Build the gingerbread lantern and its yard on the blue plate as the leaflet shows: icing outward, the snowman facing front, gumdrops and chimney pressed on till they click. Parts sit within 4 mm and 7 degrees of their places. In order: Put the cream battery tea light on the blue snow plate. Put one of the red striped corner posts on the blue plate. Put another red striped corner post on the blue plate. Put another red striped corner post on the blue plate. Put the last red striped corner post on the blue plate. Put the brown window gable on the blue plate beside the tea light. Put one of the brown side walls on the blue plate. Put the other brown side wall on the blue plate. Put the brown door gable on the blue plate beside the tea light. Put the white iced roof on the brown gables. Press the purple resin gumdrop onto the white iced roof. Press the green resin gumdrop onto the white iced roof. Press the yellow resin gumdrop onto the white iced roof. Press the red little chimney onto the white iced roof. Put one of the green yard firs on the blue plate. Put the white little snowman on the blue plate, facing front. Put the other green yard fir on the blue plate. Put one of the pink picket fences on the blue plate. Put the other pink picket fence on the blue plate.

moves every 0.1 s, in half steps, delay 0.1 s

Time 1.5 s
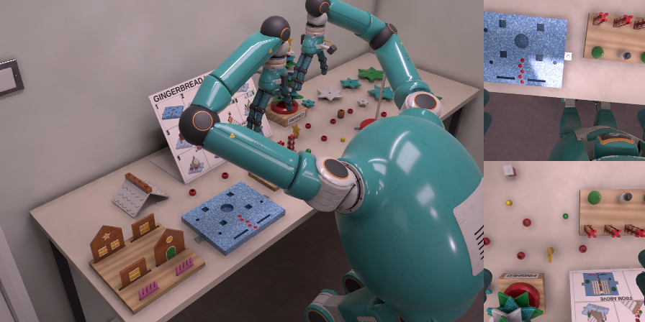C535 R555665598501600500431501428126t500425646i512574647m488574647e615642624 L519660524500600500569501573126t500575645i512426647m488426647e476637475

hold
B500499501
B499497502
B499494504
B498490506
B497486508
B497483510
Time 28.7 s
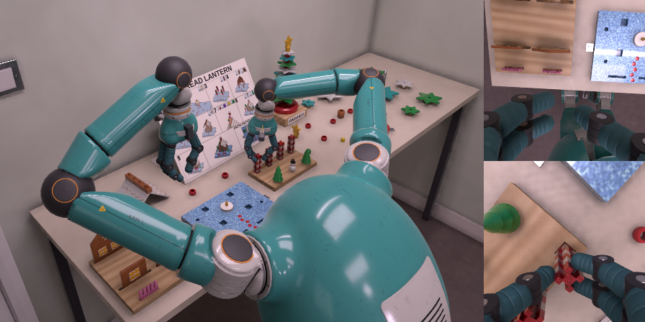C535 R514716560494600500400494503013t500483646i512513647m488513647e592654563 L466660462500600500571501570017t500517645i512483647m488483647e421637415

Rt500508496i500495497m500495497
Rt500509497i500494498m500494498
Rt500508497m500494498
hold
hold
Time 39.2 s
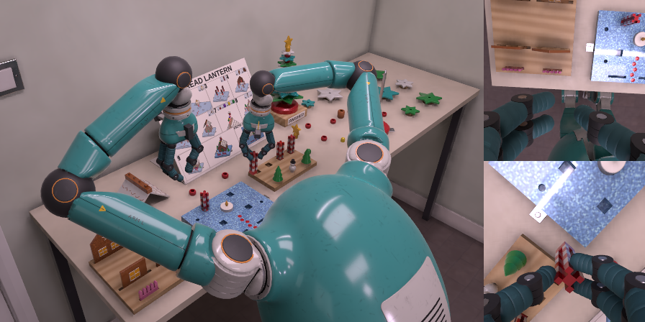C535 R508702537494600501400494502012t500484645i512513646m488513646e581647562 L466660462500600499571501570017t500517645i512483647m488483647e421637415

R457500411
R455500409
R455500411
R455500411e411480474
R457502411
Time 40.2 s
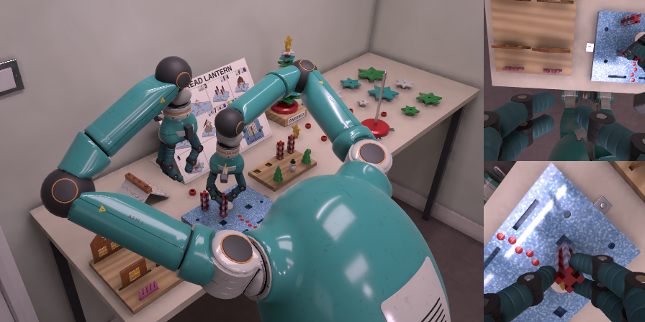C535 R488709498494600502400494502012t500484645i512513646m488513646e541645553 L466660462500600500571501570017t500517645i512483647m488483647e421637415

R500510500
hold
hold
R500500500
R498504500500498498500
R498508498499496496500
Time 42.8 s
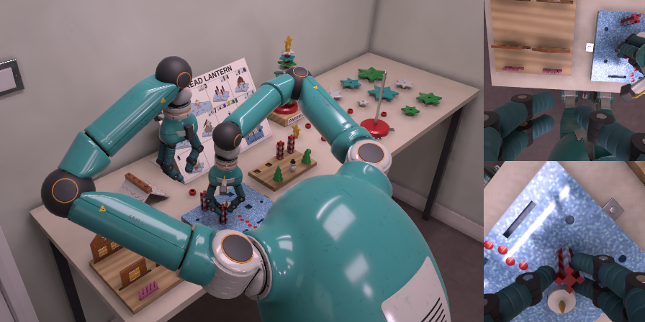C535 R488716498496600501400496500015t500483645i512515647m488514647e539649553 L466660462500600500571501570017t500517645i512483647m488483647e421637415

Rt500497500i500504500m500504500
hold
Rm500502500
hold
R500498500
R500496500
R500490502
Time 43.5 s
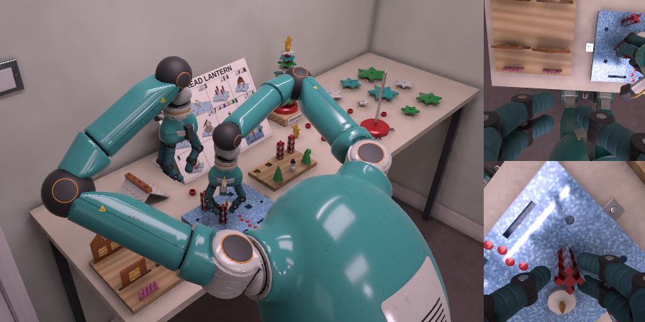C535 R488716498496600501400496500023t500479646i512519647m488519647e539649553 L466660462500600500571501570017t500517645i512483647m488483647e421637415

R500470502e507478496
R506452509t500498500i500503500m500503500e520468500
R522456538
R539470570
R549484588500502500500
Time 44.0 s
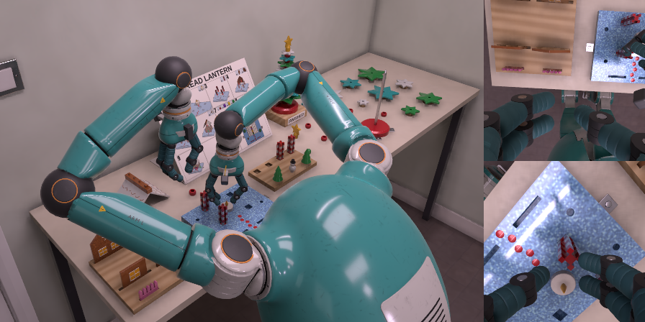C535 R491708503495600501400495500027t500478646i512522647m488522647e549645556 L466660462500600500571500570017t500517645i512483647m488483647e421637415

R552494593
R552496593e603508526
R552496593e601504516
R552496593
R552498593
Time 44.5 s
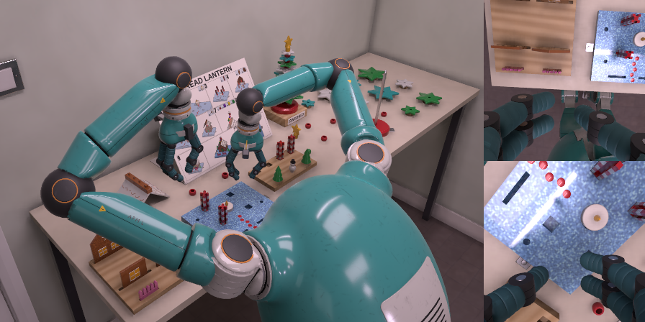C535 R505705528495600500400495501028t500477646i512522647m488522647e576647563 L466660462500600500571500570017t500517645i512483647m488483647e421637415

R552498593502502502500
R554498593
R552496591
R552496593500500500500
R552496593
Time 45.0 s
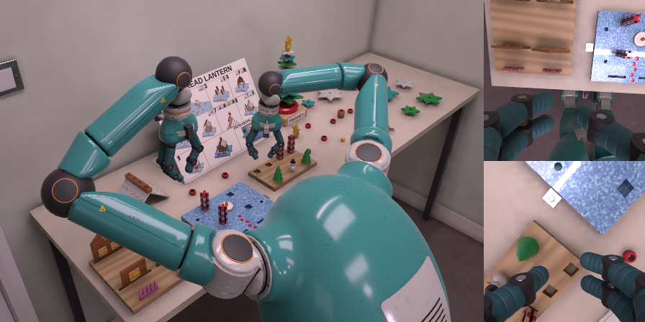C535 R519705553494600500400494502028t500477646i512522647m488522647e598651561 L466660462500600500571500570017t500517645i512483647m488483647e421637415

R552496593
R550496592
R548502586502502500500
R535518562
R519532533e511502496
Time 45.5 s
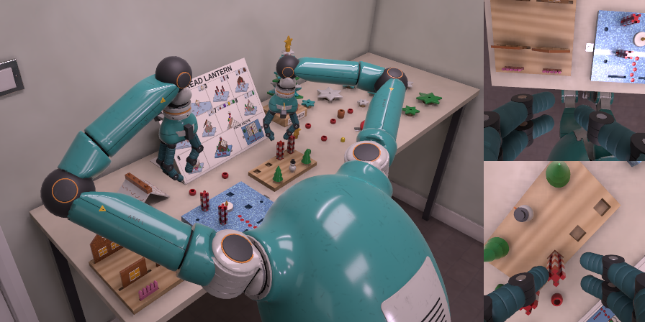C535 R532704575494600500400494502028t500477646i512522647m488522647e608652558 L466660462500600500571500570017t500517645i512483647m488483647e421637415

R506524511e505498497
R500508502
hold
hold
R500516500
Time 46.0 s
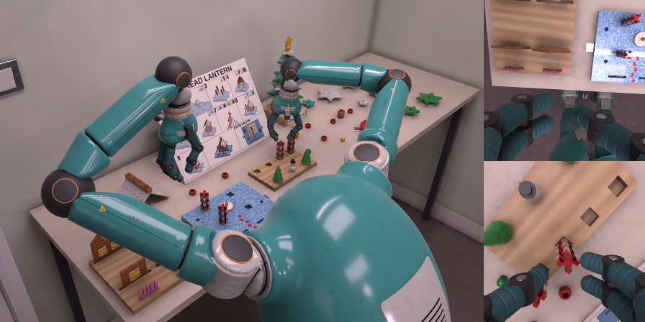C535 R534709579494600500400494502028t500477646i512522647m488522647e609652557 L466660462500600500571501570017t500517645i512483647m488483647e421637415

R500532500
R500538498
R498532498
R500518500
hold
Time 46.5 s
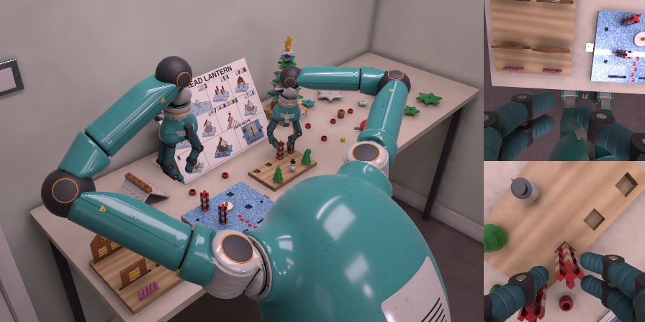C535 R534716579494600500400494502028t500477646i512522647m488522647e609654558 L466660462500600500571501570017t500517645i512483647m488483647e421637415

hold
Rt500504500i500495500m500495500
Rt500505500i500494500m500494500
Rt500505500i500494500m500494500
Rt500505500i500494500m500494500
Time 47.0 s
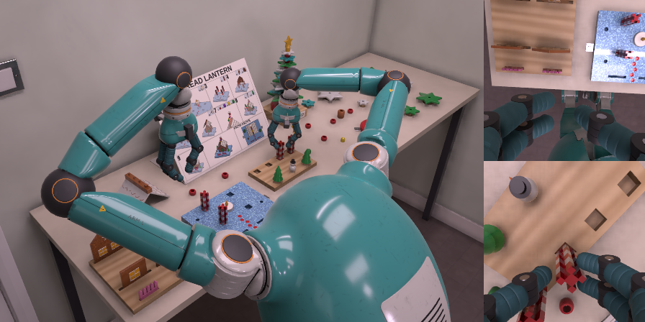C535 R534716579494600501400494502018t500482646i512517647m488517647e609654557 L466660462500600500571501570017t500517645i512483647m488483647e421637415

Rt500505500i500494500m500494500
Rt500505500i500494500m500494500
Rt500502499i500498499m500498499
Rt500505498i500496498m500496498
Rt500509496i500494497m500494497
Rt500510496i500493497m500493497
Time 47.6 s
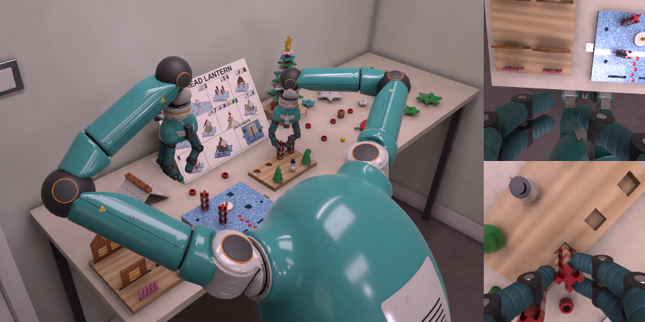C535 R534716579494600501400494502013t500484646i512513647m488514647e609654557 L466660462500600500571501570017t500517645i512483647m488483647e421637415

Ri500493497m500493497
R500496500
R498476500
R495450497
R481436477
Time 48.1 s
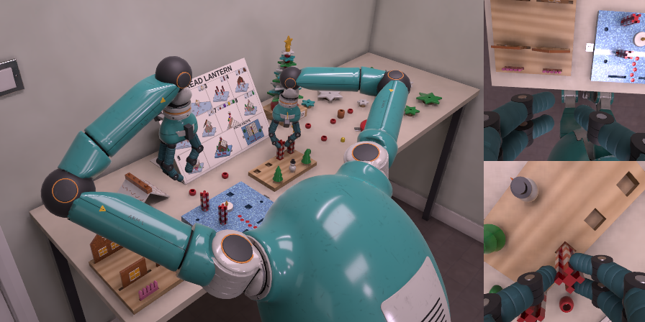C535 R534713579494600501400494502011t500485645i512513647m488513647e609653557 L466660462500600500571501570017t500517645i512483647m488483647e421637415

R464434456
R448458435500500500500
R435484422e448486515
R430498417
R430498417
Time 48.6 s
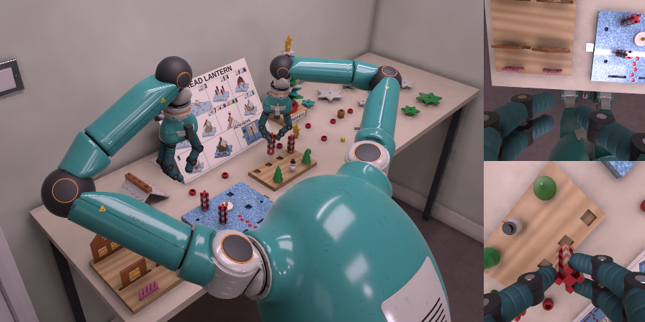C535 R522702564494600501400494502011t500485645i512513647m488513647e597650561 L466660462500600500571501570017t500517645i512483647m488483647e421637415

R432500418
R432500416
R432500416500500502500e415488503
R432502418e412486498
R435510424e411492494
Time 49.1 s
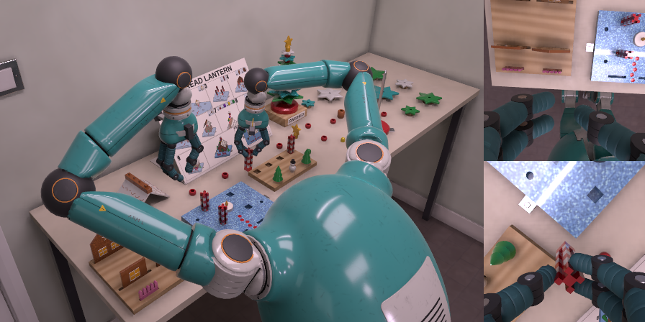C535 R503702542494600502400494503011t500485645i512513647m488513647e575647562 L466660462500600499571501570017t500517645i512483647m488483647e421637415

R443522432e419500492
R462536455
R483542479
R497530495
hold
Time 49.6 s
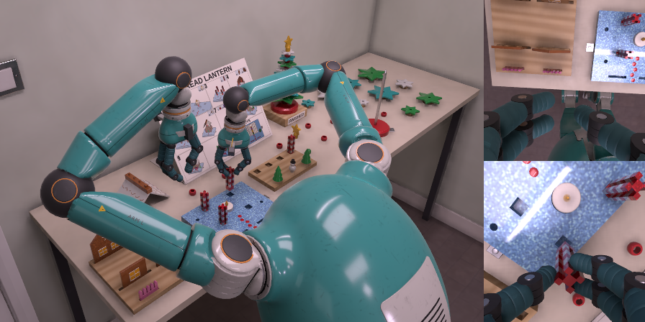C535 R492709529494600502400494503011t500485645i512513647m488513647e562649562 L466660462500600500571501570017t500517645i512483647m488483647e421637415

hold
hold
R500502500500500498500
R500506500499500496500
R500510500
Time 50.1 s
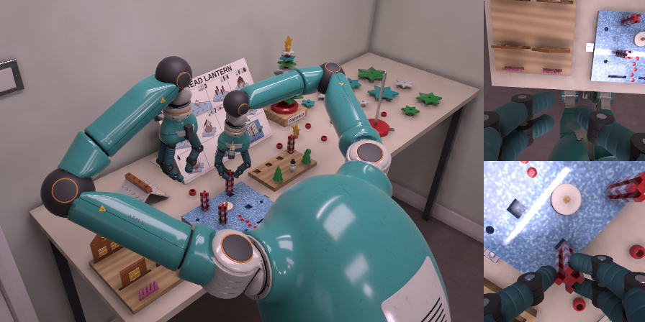C535 R492710529494600502400494503011t500485645i512513647m488513647e562650562 L466660462500600500571501570017t500517645i512483647m488483647e421637415

R500510500500502498500
R500510500
R500510500
R500510500
R500510500
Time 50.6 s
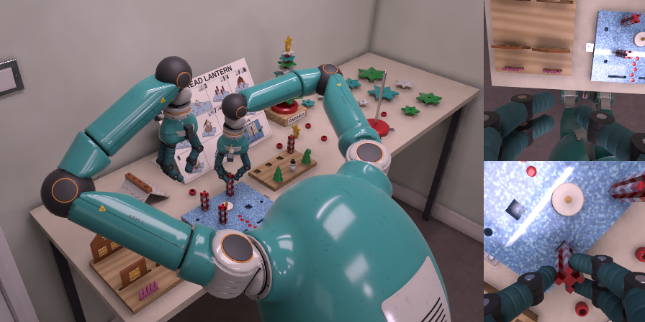C535 R492713529496600502400496503011t500485645i512513647m488513647e561651562 L466660462500600500571501570017t500517645i512483647m488483647e421637415

R500510500
R500510500
R500510500
R500510500
hold
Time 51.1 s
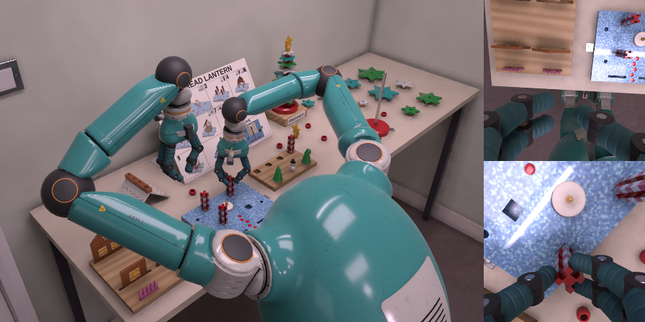C535 R492716529496600502400496503011t500485645i512513647m488513647e561653562 L466660462500600500571501570017t500517645i512483647m488483647e421637415

R500502500
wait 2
Rt500505498i500497499m500497499
Rt500499500i500499500m500499500
Rt500498500i500501500m500501500
Rt500497500i500503500m500503500
Rt500497500i500504500m500504500
Rt500497500i500504500m500504500
